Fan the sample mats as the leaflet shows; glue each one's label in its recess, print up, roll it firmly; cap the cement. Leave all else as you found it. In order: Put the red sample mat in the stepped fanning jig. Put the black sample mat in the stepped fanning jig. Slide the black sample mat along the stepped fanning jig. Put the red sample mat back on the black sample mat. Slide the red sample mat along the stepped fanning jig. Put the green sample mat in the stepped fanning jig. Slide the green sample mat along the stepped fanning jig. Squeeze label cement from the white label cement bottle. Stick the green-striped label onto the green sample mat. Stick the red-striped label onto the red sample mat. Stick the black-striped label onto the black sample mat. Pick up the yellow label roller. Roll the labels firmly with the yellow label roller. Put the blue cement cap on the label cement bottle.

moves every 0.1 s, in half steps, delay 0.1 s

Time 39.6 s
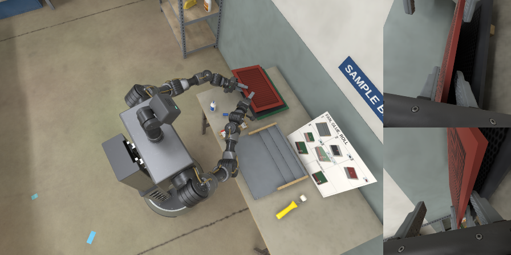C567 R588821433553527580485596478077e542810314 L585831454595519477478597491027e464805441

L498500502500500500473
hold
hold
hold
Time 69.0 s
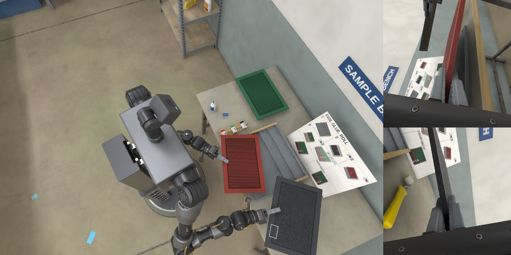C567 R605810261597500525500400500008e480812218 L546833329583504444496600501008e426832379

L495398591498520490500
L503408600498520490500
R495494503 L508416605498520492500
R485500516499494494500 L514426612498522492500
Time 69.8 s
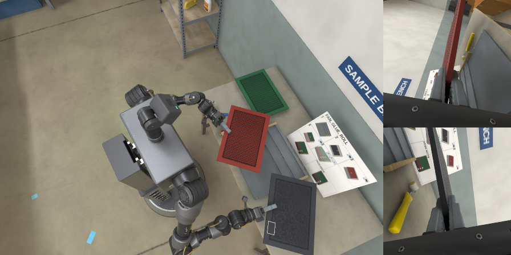C567 R599814268593499536499400500008e475810217 L548802370559502419498600501008e449817432

R407538583499470496500e462484494 L521470616499522494500
R404540584499470496500e464484495 L515480597497520495500
R405542580499470496500e465488501 L511486569497512497500
R405542580499470496500 L504490536
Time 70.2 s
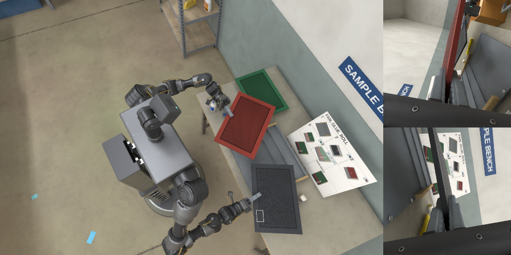C567 R581822285584500554499400501008e468807216 L552798391545502411498600501008e459803447

R404546578501470496500
R405550580501470496500
R411554579501468496500
R420560576499468496500 L500494500
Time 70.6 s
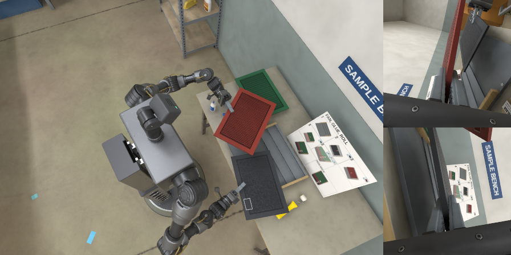C567 R565831298573500569499400501008e465807217 L552797394545502410498600501008e459802448

R429562570501468496500
R448552554501474496500
R465538538501482496500
R482518520501490496500
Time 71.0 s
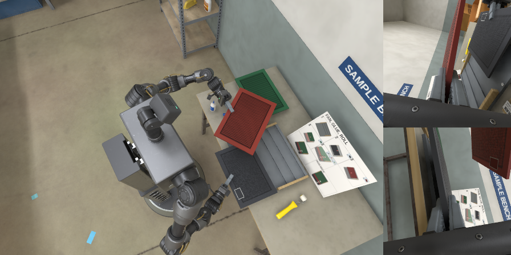C567 R551843311556500583499400500008e469809218 L552797394544502410498600501008e459802448

R491504508
hold
hold
hold
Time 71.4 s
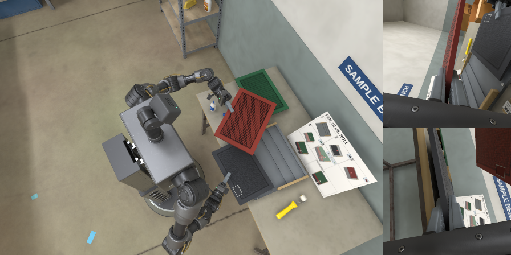C567 R549846314553501585499400501008e471810219 L552797394544502410498600501008e459802448

R509496502505500493500
R517500504507500492500
R524500507
R522500508
R519496504503502495500
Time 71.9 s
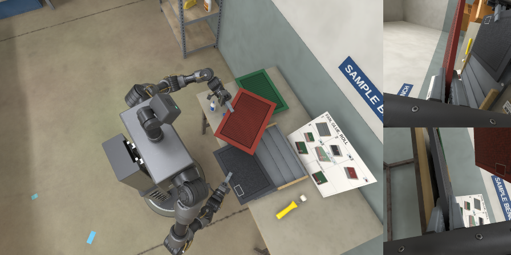C567 R552847315553498585498400499008e473812220 L552797394544502410498600501008e459802448

R517496502
R515496505503504495500
R512496510503504495500
R509496514503508495500
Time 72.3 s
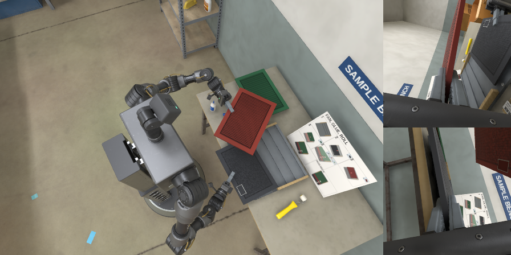C567 R556847316554498584499400499008e475814223 L552797394544502410498600501008e459802448

R503496516503510495500
R501500516
R499504513503506495500
R500504508
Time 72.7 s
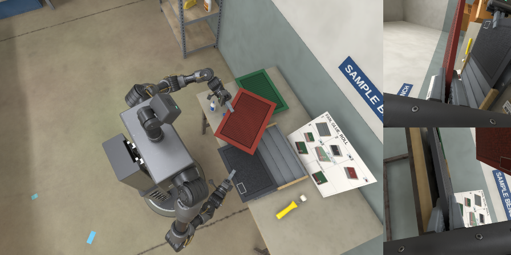C567 R557848319558498582499400499008e473816226 L552797394544502410498600501008e459802448

R499498504
hold
hold
hold
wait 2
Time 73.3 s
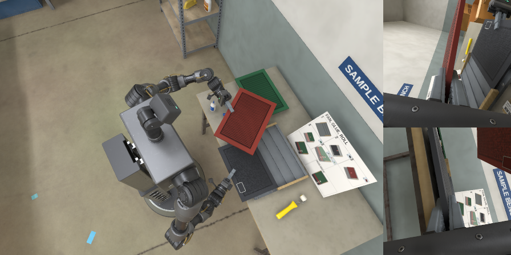C567 R557849320559498581499400499008e473817228 L552797394544502410498600501008e459802448

R498492500
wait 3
R498498498501500496500
R498502498496500501510
R498502500496500501507
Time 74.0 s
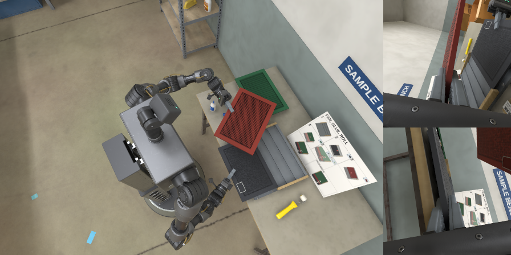C567 R557849320559498581499400499008e473817228 L552797394544502410498600501008e459802448

hold
hold
R497500497
R491500486
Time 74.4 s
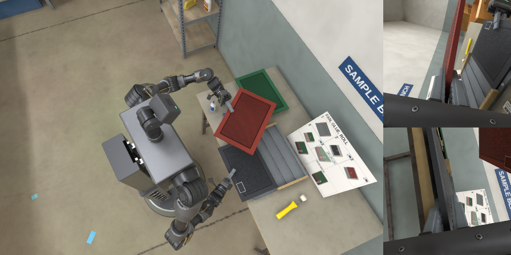C567 R557849320559500581500400500015e473817228 L552797394544502410498600501008e459802448

R480502474
R469502460
R463502453500500500540
R460498447498502500540
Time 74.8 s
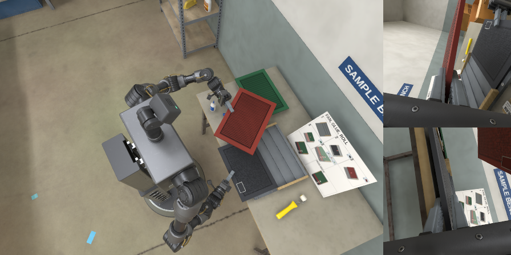C567 R554849316559500581499400500015e470814225 L552797394545502410498600501008e459802448

R459488454497504503540
R468470482490508508540
R480454512485514514538
R488450529483514516500
